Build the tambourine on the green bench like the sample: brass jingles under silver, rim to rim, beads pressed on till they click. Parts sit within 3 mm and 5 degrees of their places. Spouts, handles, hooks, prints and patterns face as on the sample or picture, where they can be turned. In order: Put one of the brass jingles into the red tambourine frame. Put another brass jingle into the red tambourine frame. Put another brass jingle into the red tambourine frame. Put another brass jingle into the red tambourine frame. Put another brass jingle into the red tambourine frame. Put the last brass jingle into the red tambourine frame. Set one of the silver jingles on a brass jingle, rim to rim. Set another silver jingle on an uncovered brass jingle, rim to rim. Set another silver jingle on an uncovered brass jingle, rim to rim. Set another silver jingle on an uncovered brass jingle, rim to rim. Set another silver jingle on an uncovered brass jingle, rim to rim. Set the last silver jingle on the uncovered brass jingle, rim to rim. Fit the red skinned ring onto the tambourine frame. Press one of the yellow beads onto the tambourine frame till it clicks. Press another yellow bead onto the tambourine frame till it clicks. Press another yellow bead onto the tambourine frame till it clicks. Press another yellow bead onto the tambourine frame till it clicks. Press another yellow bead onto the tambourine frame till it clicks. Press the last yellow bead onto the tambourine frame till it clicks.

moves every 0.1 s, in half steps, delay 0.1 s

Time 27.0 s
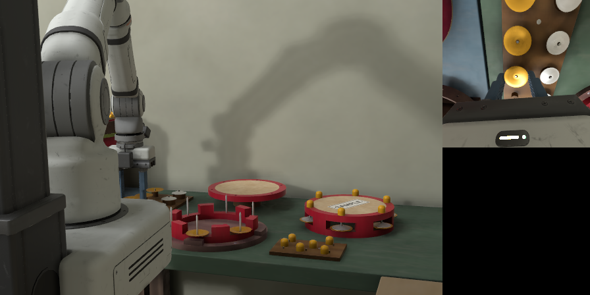C510 R447592615500600500598500480044e447468549

R538426474
R562444458
R584474445
R593492440
R594498440
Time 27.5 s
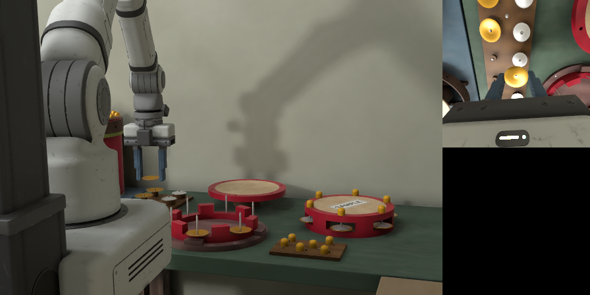C510 R467582602500600500598500480044e457456539

R592500438
R592500438
R594500440
R594500440
R594500438
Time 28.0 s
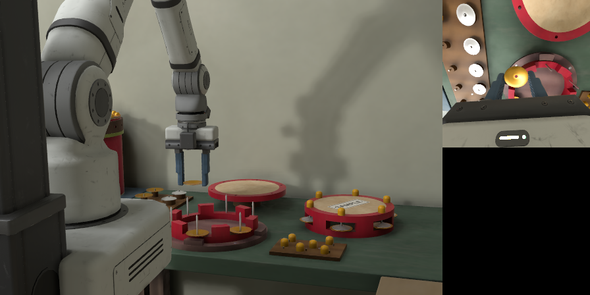C510 R492582586499600500598501480044e471451531

R594498438499500498500
R594500438
R589504441
R573508452
R552510465
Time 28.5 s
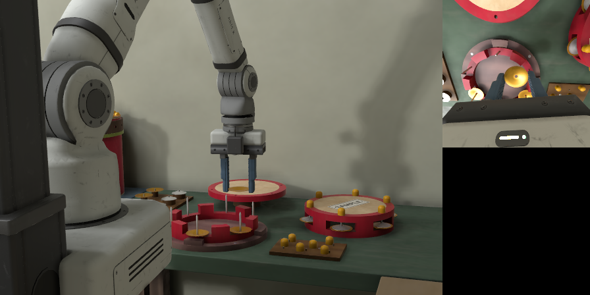C510 R514583572499600500598501480044e484450523

R528506481
hold
R500500500
hold
hold
